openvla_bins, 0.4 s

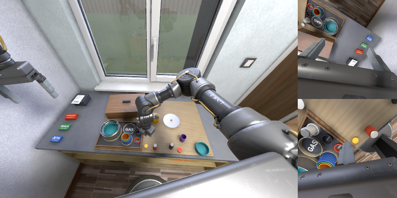R -19 238 673, 0 69 72, 78 45 -43, 0. L -414 -8 362, 0 69 72, -98 16 -15, 110. Base. Camera 777, 0 -69 -72

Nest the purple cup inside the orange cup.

201 129 132 128 128 128 0 128 128 128 128 128 128 255 128 128 128
